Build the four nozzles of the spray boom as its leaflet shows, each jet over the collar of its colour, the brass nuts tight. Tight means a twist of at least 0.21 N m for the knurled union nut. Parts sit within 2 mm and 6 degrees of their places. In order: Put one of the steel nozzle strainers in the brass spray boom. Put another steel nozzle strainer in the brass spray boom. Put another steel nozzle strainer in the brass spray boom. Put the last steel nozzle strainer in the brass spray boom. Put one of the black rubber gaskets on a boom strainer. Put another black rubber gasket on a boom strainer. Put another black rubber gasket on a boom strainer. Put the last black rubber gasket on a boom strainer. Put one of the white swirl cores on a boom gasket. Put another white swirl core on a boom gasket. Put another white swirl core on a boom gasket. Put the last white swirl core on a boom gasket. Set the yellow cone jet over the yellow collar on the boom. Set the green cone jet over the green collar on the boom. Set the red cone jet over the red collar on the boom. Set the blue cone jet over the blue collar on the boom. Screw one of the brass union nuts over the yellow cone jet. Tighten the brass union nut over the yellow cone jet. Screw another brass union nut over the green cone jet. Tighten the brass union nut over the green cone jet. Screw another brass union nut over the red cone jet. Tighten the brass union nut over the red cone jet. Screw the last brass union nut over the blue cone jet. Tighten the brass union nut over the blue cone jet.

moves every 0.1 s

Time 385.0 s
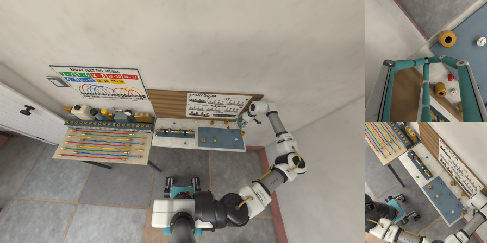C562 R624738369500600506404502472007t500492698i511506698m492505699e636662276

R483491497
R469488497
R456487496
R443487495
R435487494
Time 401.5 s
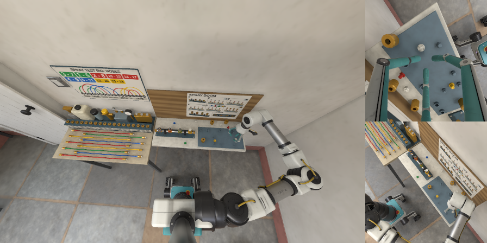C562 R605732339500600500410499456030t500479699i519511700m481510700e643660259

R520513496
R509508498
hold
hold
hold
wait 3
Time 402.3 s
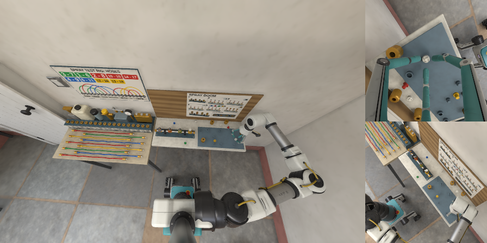C562 R611736339500600500410500456030t500479699i519511700m481510700e644660256

R498498499
hold
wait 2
R500504499
R500510499
R500513499
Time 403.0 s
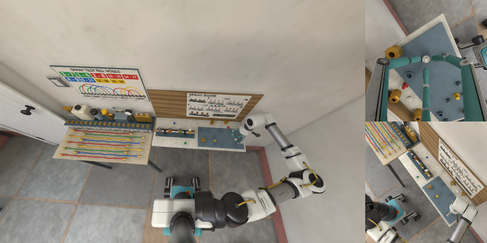C562 R611737339500600500410500456030t500479699i519511700m481510700e644660256

R500511499
R500508499
R499505499
hold
hold
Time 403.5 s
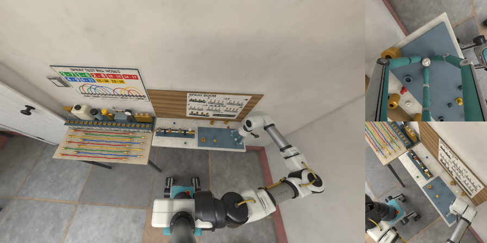C562 R611741339500600500410500456030t500479699i519511700m481510700e644661256

hold
Rt500504500i496497500m505498500
hold
Rt500504500i496497500m505498500
Rt500504500i495498500m505497500
Rt500504500i495498500
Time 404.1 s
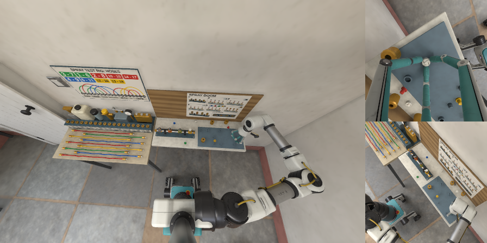C562 R611741339500600500410500456018t500484699i514508700m487508700e644661256

Rt500499500i499500500m501499500
Rt500503499i495496498m506497498
hold
R499495499t500505499m506497498
R499487499i494497498
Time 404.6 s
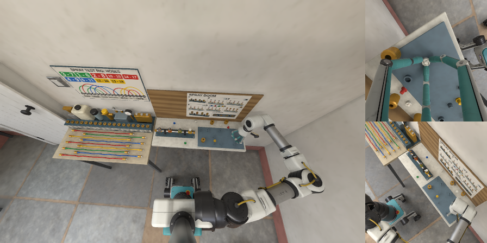C562 R611741339500600500410500456016t500484699i513507700m488507700e644661256

R492476500
R480467502
R463466504e495495518
R447471506e491497528
R437477507e487499536
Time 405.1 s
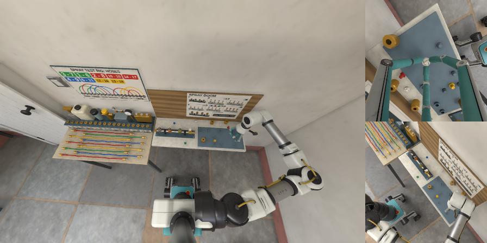C562 R601730340500600500410500456016t500485699i513507700m488507700e642659261

R431480507
R429483507
R429483507
R429484507
R429484507
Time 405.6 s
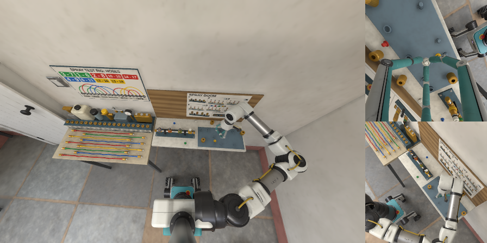C562 R576724343500600500410500456016t500485699i513507700m488507700e633660280

R429484507e466498547
R429484508
R429484508
R429485507
R429487507
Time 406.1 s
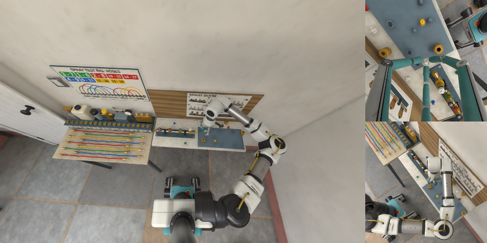C562 R544717347500600500410500456016t500485699i513507700m488507700e617659300

R429489507
R428492508
R428496508
R429498507
R433501507i495496498m505496498
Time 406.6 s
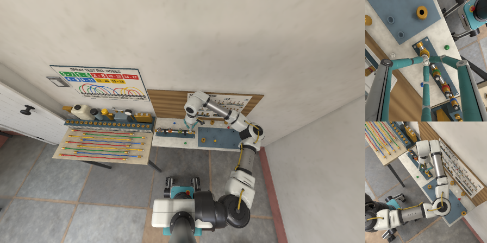C562 R517715350500600499410500456016t500485699i513507700m488507700e594658316

R443505505
R459511503
R475513501501500501500
hold
hold
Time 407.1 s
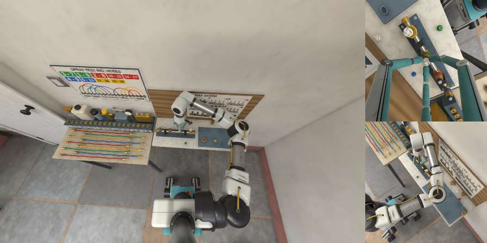C562 R499718352500600500410500456016t500485699i513507700m488507700e581660321

hold
R499499499
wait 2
R498500500
R498501500
R498503500
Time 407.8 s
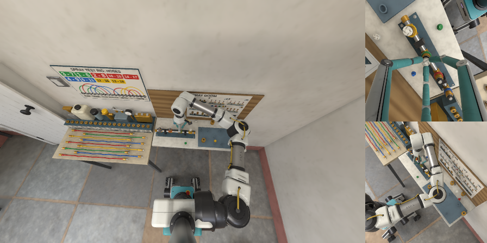C562 R498719352500600500410500456016t500485699i513507700m488507700e581660321

R498504499
R499505499
R499505499
R499504499
hold
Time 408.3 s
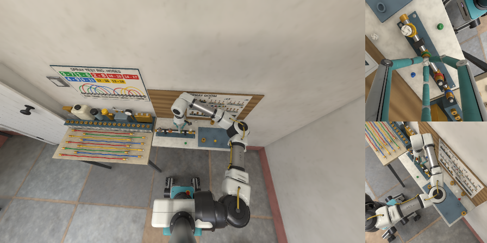C562 R498721352500600500410500456016t500485699i513507700m488507700e581661321

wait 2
Rt500502499i497498499m502499499
Rt500501500i500500501m500500501
Rt500499500i501500500m499500500
Rt500498500i501501500m499501500
Rt500497500i502501499m498501499
Rt500497500i502501500m497502500
Ri503502500m496502500
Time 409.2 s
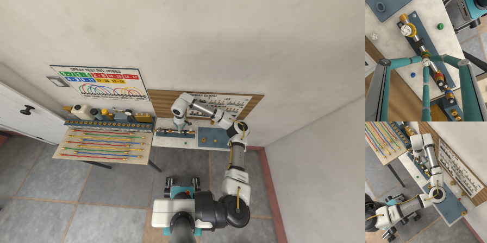C562 R498721352500600500410500456024t500480700i516508700m485509700e580661321

Rt500499500m497502500
hold
hold
R499496499
R499493499
R499487499
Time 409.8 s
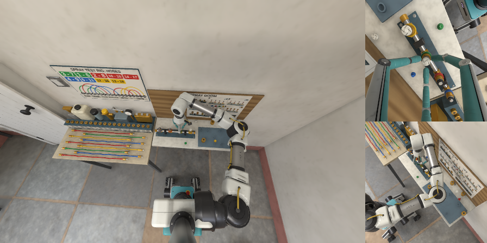C562 R498720352500600500410500456027t500480700i518510700m483510699e581661321

R499482499
R506480500500502499500t500495500i504503500m495503500
R519482501500505499500t500489500i509506500m491505500
R537488504499510498500t500485500i513508500m487508500
R552496506499514498500t500484500i514508500m486508500
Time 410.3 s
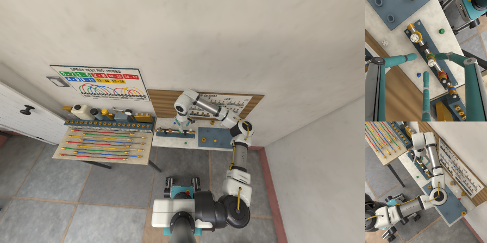C562 R506714353501600500407501462055t500466700i529517700m471517700e584658320

R562503508499518498500t500484500i515508500m485508500e546499481
R566506508500519497500t500484500i515508500m485508500
R567509508500520497500t500484500i515509500m485509500
R566514508500520497500t500484500i515509500m485509500
R557524507500520497500t500484500i514509500m486509500
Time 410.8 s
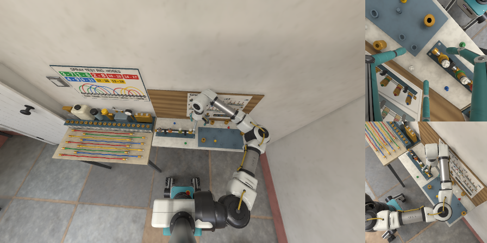C562 R531717357504600499401503487106t500441700i551530700m449530700e603658311

R544535505500519497500t500484500i514508500m486508500
R527540503500515497500t500484500i514508500m486508500
R513539501500510497500t500484499i515508499m485508499
R504528500t500484499i515508499m485508499
R500516499t500486500i513507499m487507500
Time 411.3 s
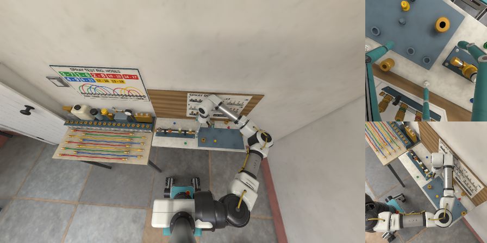C562 R543732358507600497400507506163t500412699i576544700m424544699e609664307

hold
Rm498502500
Rt500499500
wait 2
R498503499
R498508499
